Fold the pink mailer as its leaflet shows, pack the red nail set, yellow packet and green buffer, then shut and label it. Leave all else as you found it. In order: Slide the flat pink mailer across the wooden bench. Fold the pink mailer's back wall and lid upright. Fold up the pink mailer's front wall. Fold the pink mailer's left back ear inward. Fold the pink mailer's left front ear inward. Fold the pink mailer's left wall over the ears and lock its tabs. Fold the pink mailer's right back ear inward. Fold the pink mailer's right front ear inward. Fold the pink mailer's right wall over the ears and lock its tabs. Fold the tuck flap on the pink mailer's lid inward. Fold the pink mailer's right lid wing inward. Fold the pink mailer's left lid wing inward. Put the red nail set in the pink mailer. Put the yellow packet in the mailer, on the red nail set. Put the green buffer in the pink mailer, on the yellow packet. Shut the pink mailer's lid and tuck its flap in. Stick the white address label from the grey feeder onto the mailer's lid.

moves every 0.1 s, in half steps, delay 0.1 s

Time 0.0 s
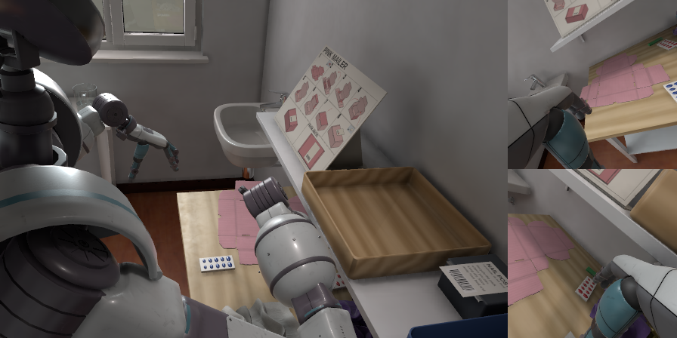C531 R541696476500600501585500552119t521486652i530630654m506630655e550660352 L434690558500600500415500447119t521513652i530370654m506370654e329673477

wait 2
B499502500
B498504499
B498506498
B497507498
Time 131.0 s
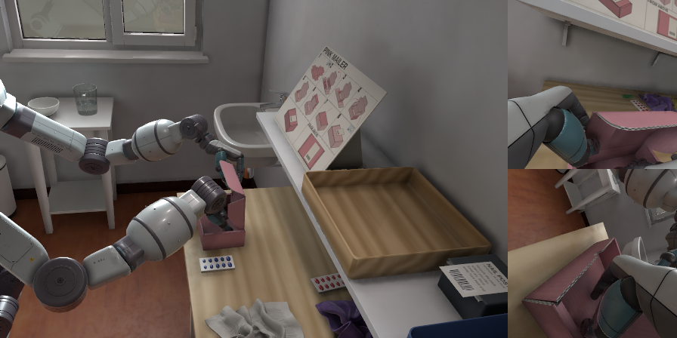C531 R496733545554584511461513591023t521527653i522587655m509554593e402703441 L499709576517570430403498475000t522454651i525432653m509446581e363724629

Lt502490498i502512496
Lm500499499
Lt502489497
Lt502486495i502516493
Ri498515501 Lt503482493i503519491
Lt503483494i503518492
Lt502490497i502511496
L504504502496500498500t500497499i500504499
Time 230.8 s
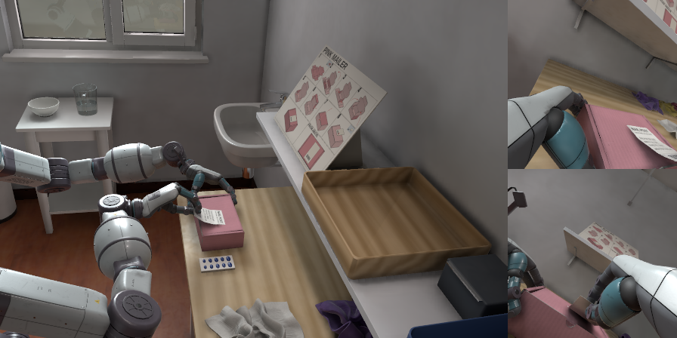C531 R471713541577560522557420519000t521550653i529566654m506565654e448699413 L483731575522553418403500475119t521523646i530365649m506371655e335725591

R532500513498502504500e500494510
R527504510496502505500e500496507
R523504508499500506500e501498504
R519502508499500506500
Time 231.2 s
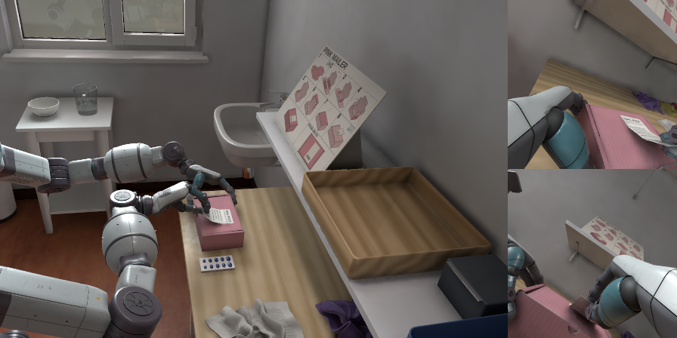C531 R477714543575563520560423520000t521550653i529566654m506565654e448698414 L483731575521553418403500475119t521523646i530365649m506371655e335724591

R512502503
R503500500
hold
hold
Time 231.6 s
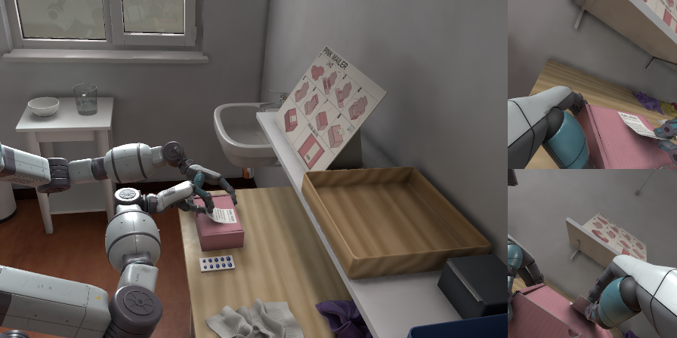C531 R478714543574564519561424520000t521550653i529566654m506565654e448698415 L483731575521553418403500475119t521523646i530365649m506371655e335724591

R504502502498500514500
R508504504493500528500
R510504503493498530500e504490502
R507504502493498528500e506488501
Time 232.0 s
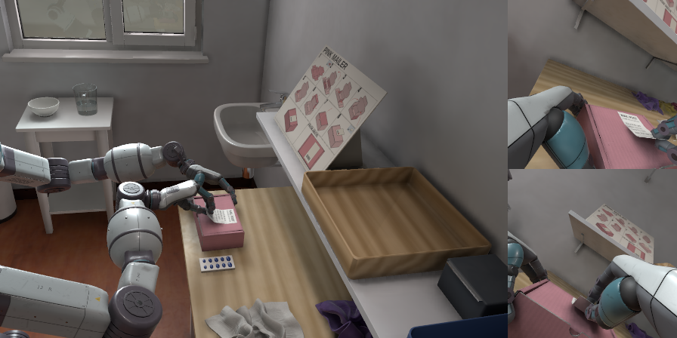C531 R479715544563576517572435523000t521550653i529566654m506565654e449698415 L483731575522553418403500475119t521523646i530365649m506371655e335724591

R506504501496500521500
R503506500497500512500
R503508500499500508500
R503508500498500507500
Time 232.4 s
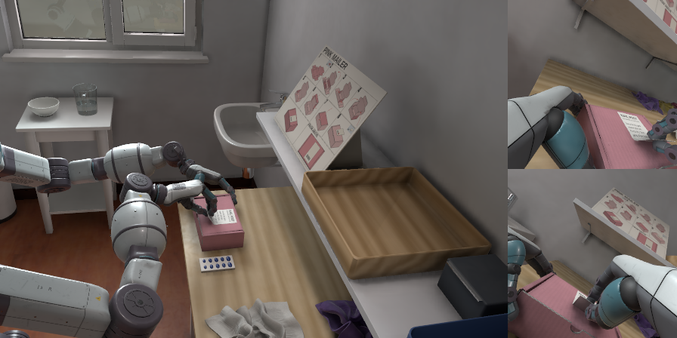C531 R479717544554583515579444525000t521550653i529566654m506565654e449697415 L483731575522553418403500475119t521523646i530365649m506371655e335724591

hold
hold
R507498502498500511500t501512496i500493497m500495498
R511494504496500521500t500504499i500497499m500498499
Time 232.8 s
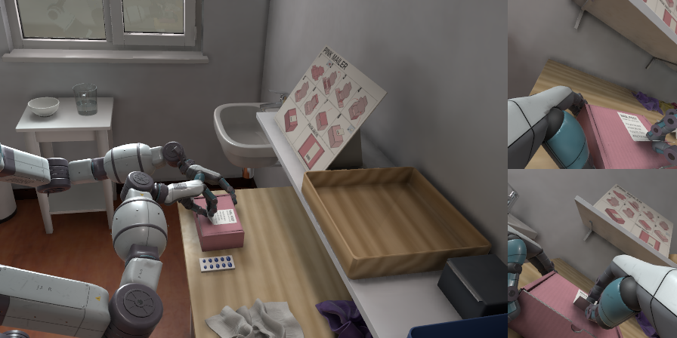C531 R479717544550585514581448526000t521550653i529566654m506565654e449697416 L483731575522553418403500475119t521523646i530365649m506371655e335725591

R515492506494500525500t500499500i500501500m500501500e504484512
R516494505492500526500e505482514
R518494504494500525500i500501500m500501500e505484514
R518496504494500525500t501499500i500501500m500501500e502488513
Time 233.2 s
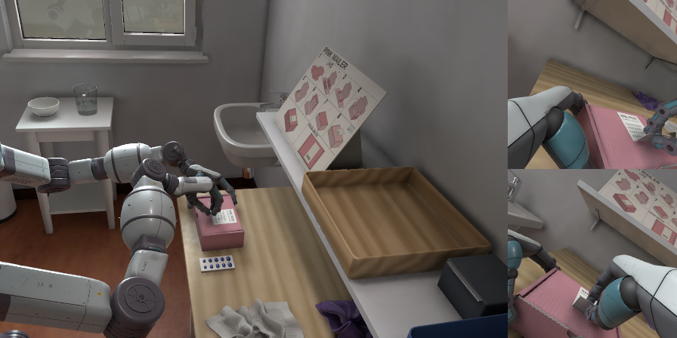C531 R482716545533594509590466528000t521549653i529568654m505566655e450694418 L483731575522553418403500475119t521523646i530365649m506371655e335725591

R519496506495500526500t501497500i500503500m500503500e502488516
R518498507495500526500t501492500i500508500m500509500e502486519
R516500505494500525500t501487500i500511500m500512500
R518500504494500525500t501483500i500512501m500513500
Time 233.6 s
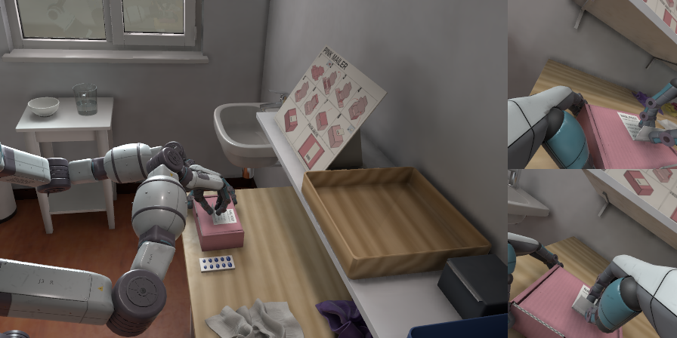C531 R485716546514599504594485529012t521542653i529575654m505574654e450691422 L483731575522553418403500475119t521523646i530365649m506371655e335724591

R518502504494500525500t501480499i501512500m500511500
R518504504494500525500t501480499i501510500m500510500
R518506504494500525500t501485499i500506500
R518504504494500525500
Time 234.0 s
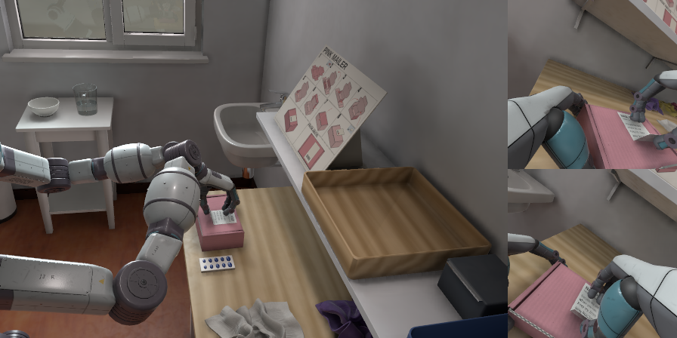C531 R488717547495600499595505530048t522520652i530588654m505587654e449689428 L483731575521553418403500475119t521523646i530365649m506371655e335724591

R516504505494500522500t500498500
R515506504494500522500t500502501
R510508503t499505501
Rt500504501i500498500m500499500
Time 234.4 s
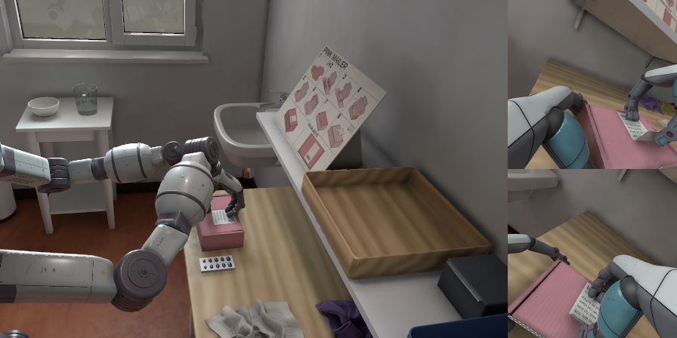C531 R490717548480598495593521529049t522519652i529587654m505588654e449686433 L483731575522553418403500475119t521523646i530365649m506371655e335724591

R500506500500502500500t501517498i500491498m501494498
Rt502529495i500484496m501490497
R498506501500500500500t502529494i500484495
Rt500494502i500510502m500506502
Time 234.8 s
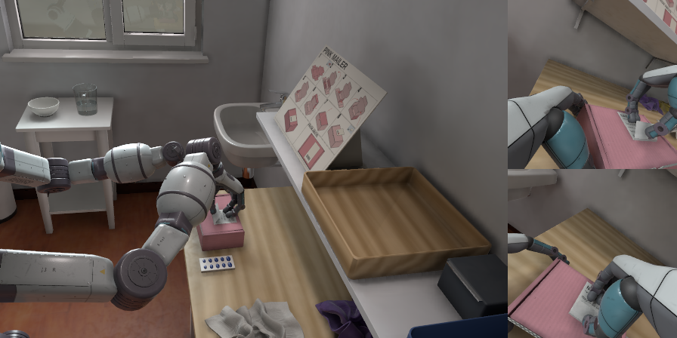C531 R490718547480598495593521529019t522539650i529575651m506581652e448687433 L483731575522553418403500475119t521523646i530365649m506371655e335724591

Rt500483505
Rt500479505i501516504
Rt500485503i501509502m500504501
Rt500488501
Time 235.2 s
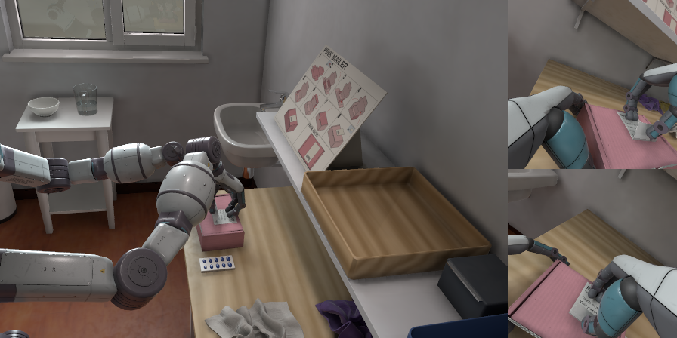C531 R490717548480598495593521529041t522527654i530589655m506588655e449686433 L483731575522553418403501475119t521523646i530365649m506371655e335725591

Rt498488499i500498500m500499500
Rt495475499m500499500
Rt494479500
Rt492481499
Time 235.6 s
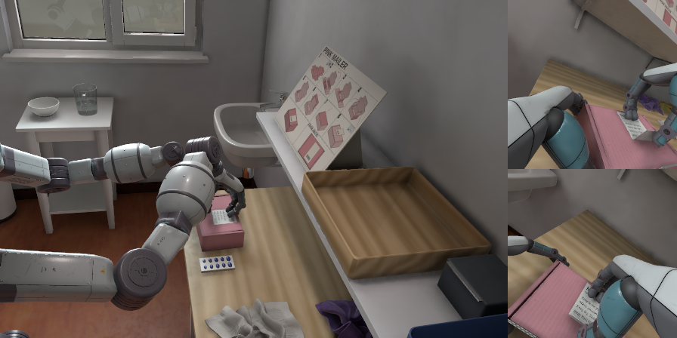C531 R490717548481598496594520529061t521505655i530587654m506588655e449686433 L482731575522553418403500475119t521523646i530365649m506371655e335725591

Rt490481496i500501500
Rt488478493
Rt494480493
Rt500492497
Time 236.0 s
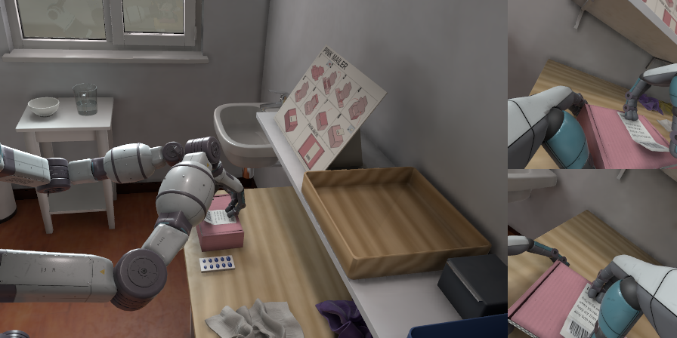C531 R490717548481598496594520529085t510482649i530587654m506588655e449686433 L483731575522553418403501475119t521523646i530365649m506371655e335725591

Rt503500501
Rt503504502
hold
Rt501502501
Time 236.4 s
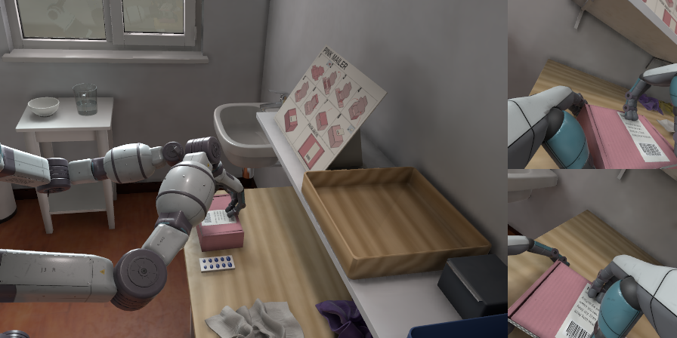C531 R490717548480598496594520529084t513483650i530587654m506588655e449686433 L483731575522553418403501475119t521523646i530365649m506371655e335725591

hold
R502508496
R508508491
R513508480
R514508462m500501500
R508508451
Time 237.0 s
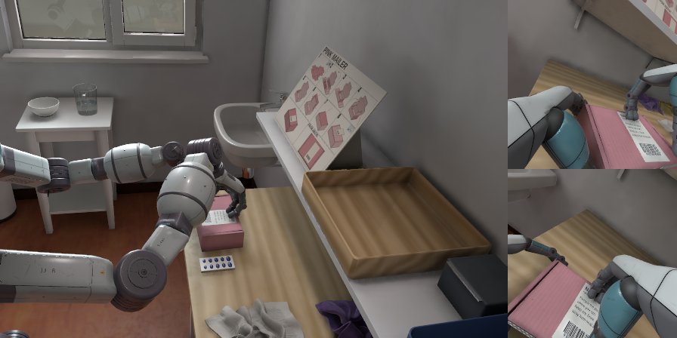C531 R491718546480598496593520529082t514484650i530585654m506587654e449687432 L483731575522553418403501475119t521523646i530365649m506371655e335725591

R495508454i500503501
R479508466
R463506480i500502500
R456506495
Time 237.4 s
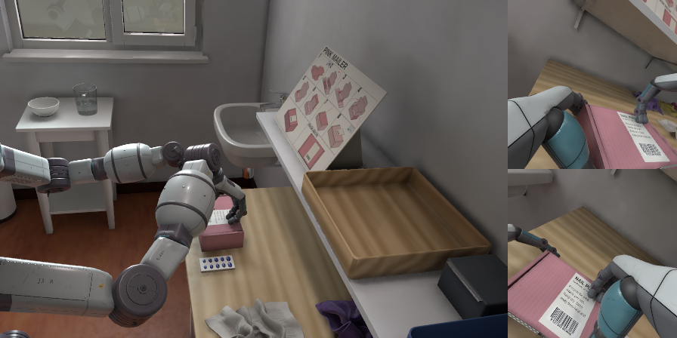C531 R491717538481598496594519529084t514484650i530587654m506588654e450690423 L483731575522553418403501475119t521523646i530365649m506371655e335725591

R463504518
R474502535
R480502547
R478502544
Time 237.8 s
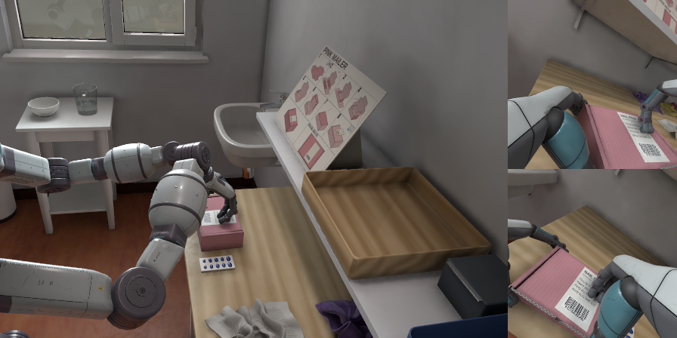C531 R483718541480598495594520529084t514484650i530587654m506588654e448691428 L483731575521553418403500475119t521523646i530365649m506371655e335724591

R468504527
R459504508
R458502491
R466500478
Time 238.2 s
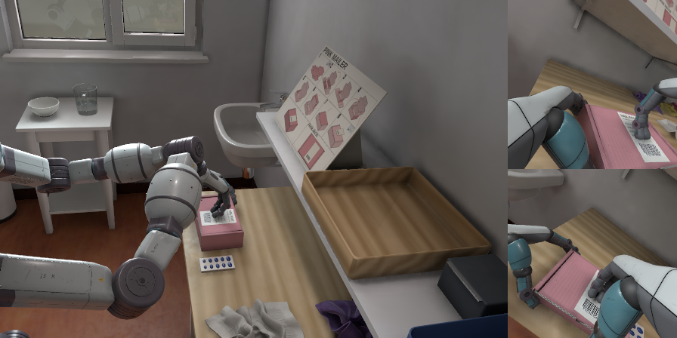C531 R475718546480598495594520529084t514484650i530587654m506588654e447693431 L483731575521553418403500475119t521523646i530365649m506371655e335724591

R485500464
R502502453
R510504447
R511506454
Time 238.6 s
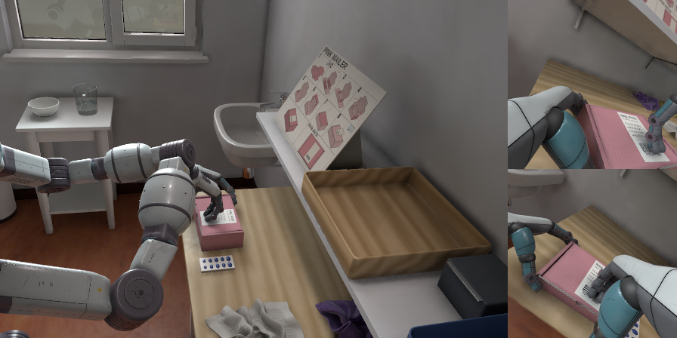C531 R473718538481598495594520529084t514484650i530587654m506588654e448696422 L483731575521553418403500475119t521523646i530365649m506371655e335724591

R506506475
hold
R500504500
hold
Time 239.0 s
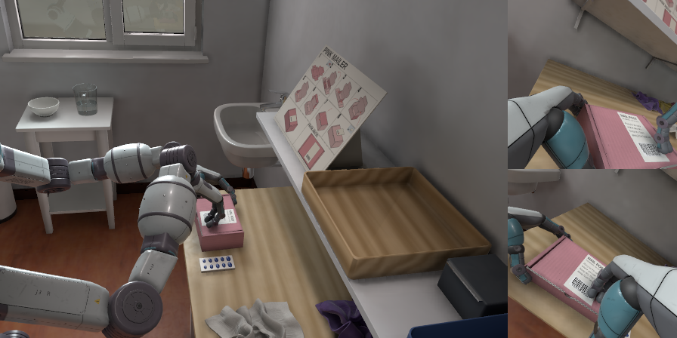C531 R474718533480598496594520529083t514484650i530586654m506588654e448697419 L483731575522553418403501475119t521523646i530365649m506371655e335725591

R498506504
R495508516
R490510527
R493510530i500502501
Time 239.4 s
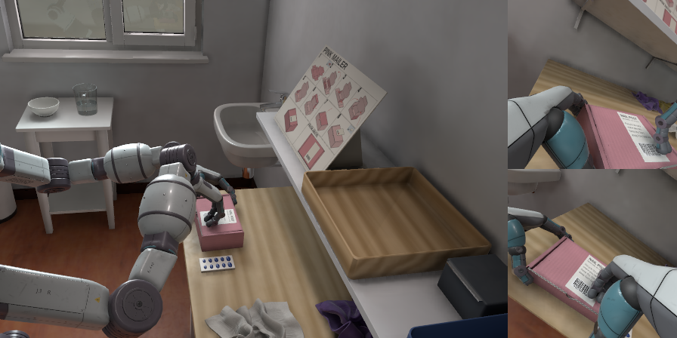C531 R474718535480598495594520529082t514484650i530585653m506587654e448697420 L483731575522553418403500475119t520523646i530365649m506371655e335725591

R500510530
R515510526
R527510522 Lt504496502i500504502
R534510519
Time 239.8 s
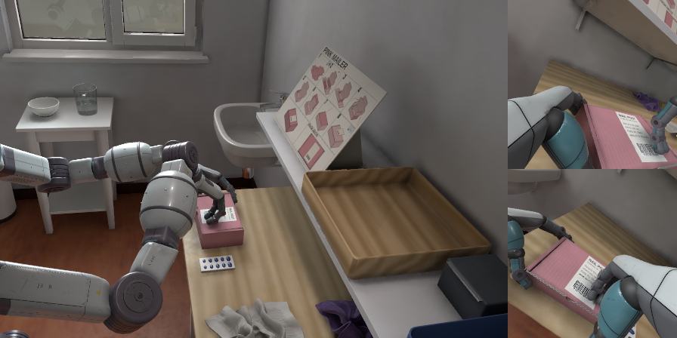C531 R476719539480598494594521528077t514484650i530579652m505582653e447696425 L483730577522552418403500474119t518522646i528362648m505370654e335724591

R536512518 Lt503493503i501506503m501507501
R536512518
R538512517
R539512518
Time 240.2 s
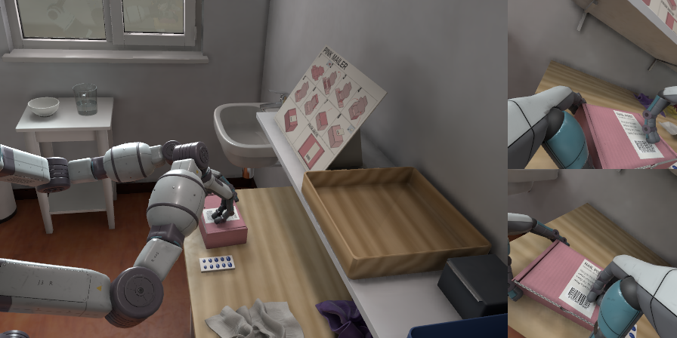C531 R484719541480598494594521528074t514484650i530576651m505580652e448694427 L483730577523552418404500473119t519520647i527358647m504367654e335724591

R540514517
R540514517m501508503
R532516516
R517516512
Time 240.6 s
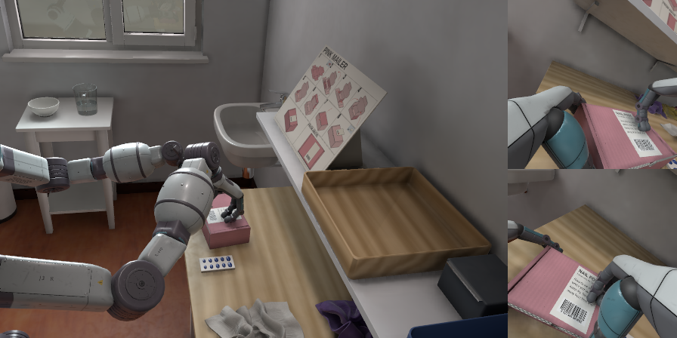C531 R491719542480598494594521528072t514484650i530574651m505578651e448691430 L483730577524552418404500472119t520519648i527358646m504367654e334724591

hold
hold
hold
R498512507
R492510503
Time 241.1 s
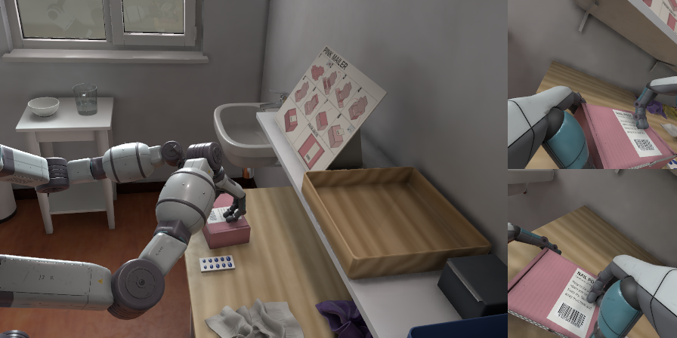C531 R491719542480598495594520528073t514484650i530574651m505579651e448691430 L483730577524552418404500472119t520520648i527358646m504367654e334724591

R490506503
R487502502
R487484502i500509502m501505502
R487464500i500506502m501502501
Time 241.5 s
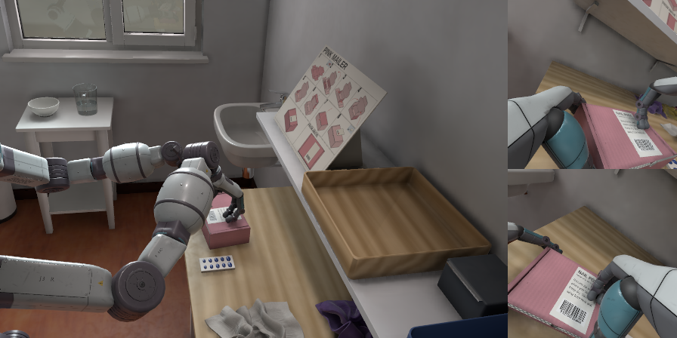C531 R489718541480598495594521528081t514484650i530584654m505586654e448692429 L483730576524552418404500472119t521520648i527358646m505367654e334725591

R486446488504498495500i500500501m501500499e516472481
R483440470505498486500i500501500m501502500e529458448
R484438435506500475500e530470410 Li501507503m500508501
R482436403511502464500e522492383
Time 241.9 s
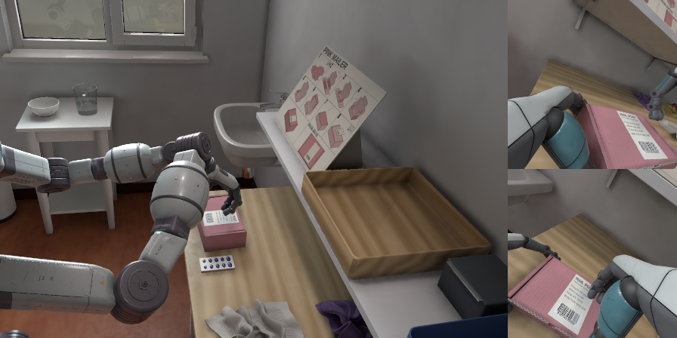C531 R487706534491600498595509529083t514484650i530586654m506587654e453685418 L483731575522552418403500474119t522520648i529364649m506368654e335724591

R482436389512502459500t500501500i500501500e514500372 Lt499495501i500502501m500509501
R480438387512502459500e508498374
R480438390510502460500e502494379
R480442397510502463500e496492391
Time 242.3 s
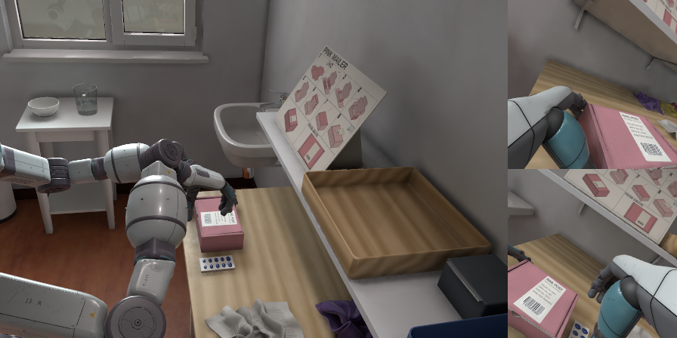C531 R484692511522597507593476527082t514485650i530587654m506588654e455685391 L483731575522553418403500475119t522519648i529363649m506368654e335725591

R488464437505502476500e496492431
R496490478
hold
hold
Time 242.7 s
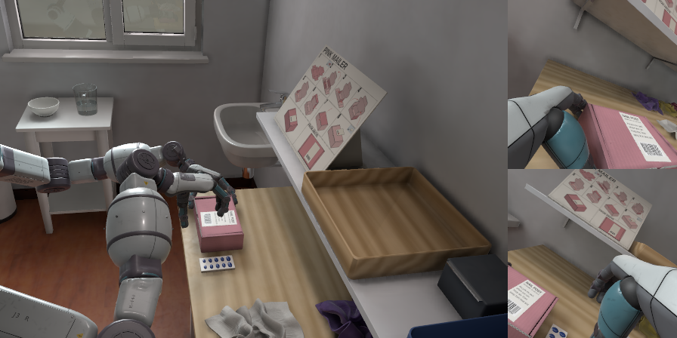C531 R483687503533594510591466525082t514485650i530587654m506588654e454684382 L483731575522553418403500475119t522519648i529363649m506368654e335724591

R500500500500500500500
hold
Lt498497501i500501500m500505501
Lt501500500i501500500m501500500
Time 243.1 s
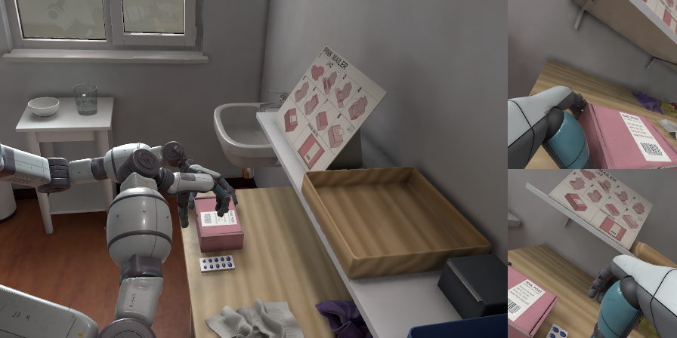C531 R483687503533594510591466525082t514485650i530587654m506588654e454684382 L483731575521553418403500475119t522520648i529363649m506367654e335724591

Lt500501500i500499500m500499500
Lt500501499i500499499m500500499
Lt500501499i500499499m500500499
Lt499501499i500499499m500499499
Lt507506497i500495497m500495497
Lt500510495i500492494m500488492
Lt501513493i501489492m500488490
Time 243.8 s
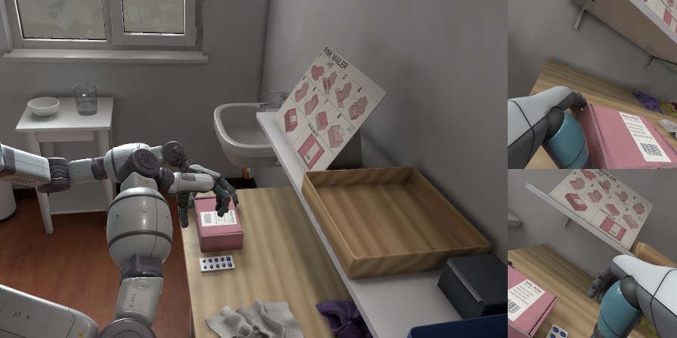C531 R483687503533594510591466525082t514485650i530587654m506588654e454684382 L483731575521553418403500475119t525527644i529357645m506361650e335724591

Lt494510491i501489490m500489490
Lt498506494i501493494m500491492
Lt499501498i500497498
Lt502501499
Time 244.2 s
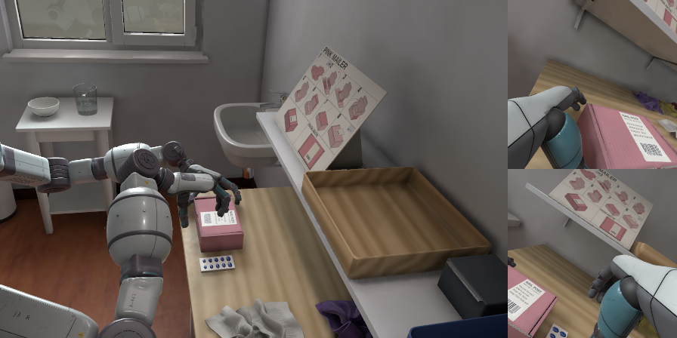C531 R483687503533594510591466525082t514485650i530587654m506588654e454684382 L483731575521553418403500475119t521537637i530347636m506348639e335724591

hold
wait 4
L498492514
L492476539
L480460557
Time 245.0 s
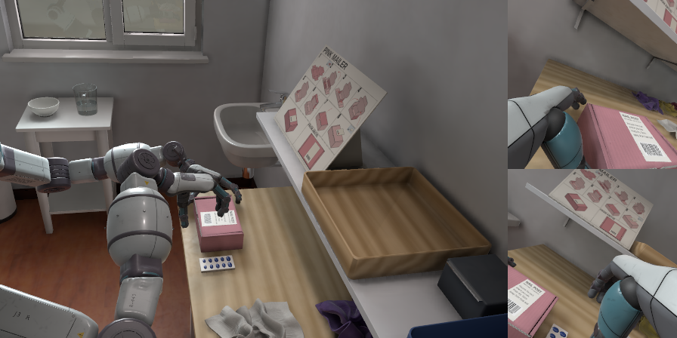C531 R483687503533594510591466525082t514485650i530587654m506588654e454684382 L482730577521553418403500475119t522537637i530347637m506347638e335723592

L468452561
L449444548
L424434532
L407430520
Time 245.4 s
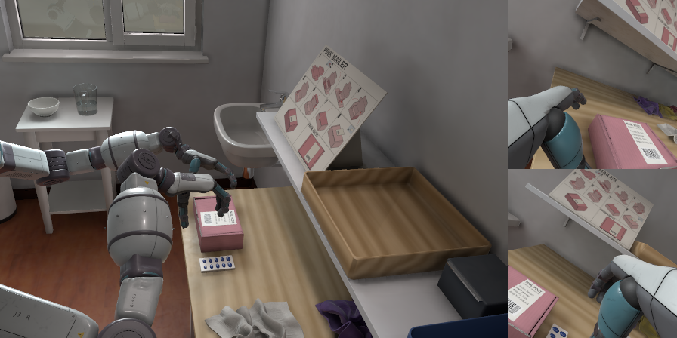C531 R483687503533594510591466525082t514485650i530587654m506588654e454684382 L473718588522553418403500475119t522537637i530347637m506347638e326716598

L402428516
L424444512
L464474505
hold
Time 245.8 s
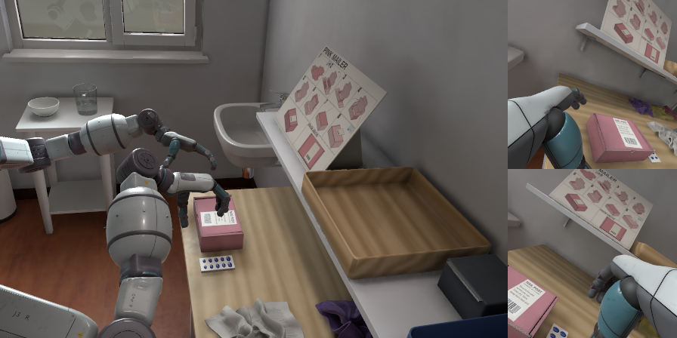C531 R483687503533594510591466525082t514485650i530587654m506588654e454684382 L455705591522553418403501474119t522537637i530347637m506347638e312710602

L503502500
hold
hold
hold
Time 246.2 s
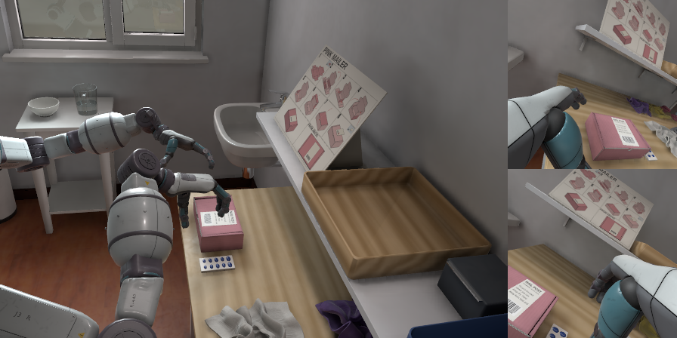C531 R483687503533594510591466525082t514485650i530587654m506588654e454684382 L456705591522553418403500475119t522537637i530347637m506347638e312710602

L498500501
hold
hold
hold
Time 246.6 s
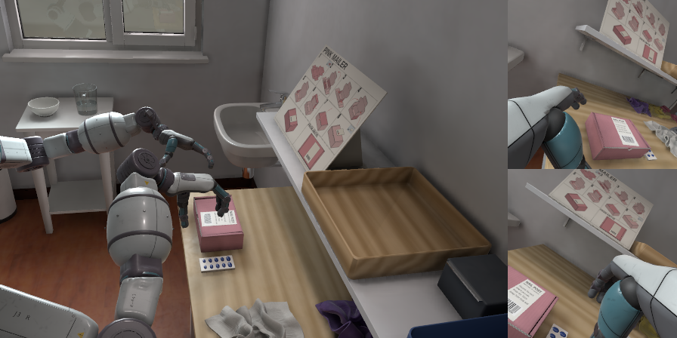C531 R483687503533594510591466525082t514485650i530587654m506588654e454684382 L455705591521553418403500475119t522537637i530347637m506347638e312710602

hold
hold
hold
hold
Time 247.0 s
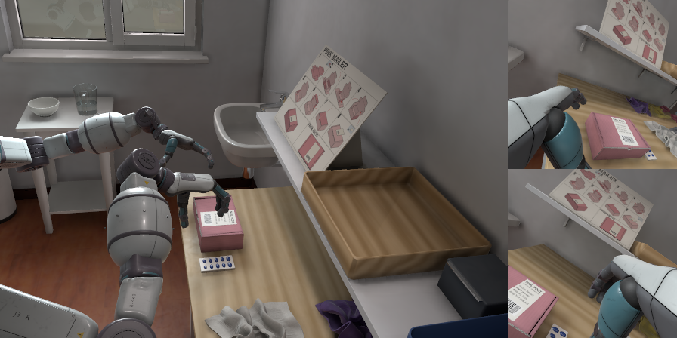C531 R483687503533594510591466525082t514485650i530587654m506588654e454684382 L455705591521553418403500475119t522537637i530347637m506347638e312710602

hold
hold
hold
hold
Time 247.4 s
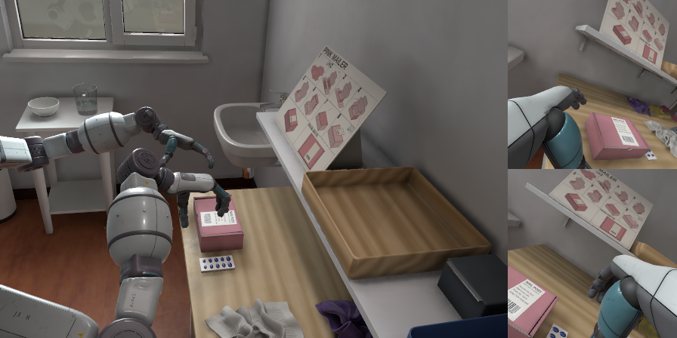C531 R483687503533594510591466525082t514485650i530587654m506588654e454684382 L455705591521553418403500475119t522537637i530347637m506347638e312710602

done
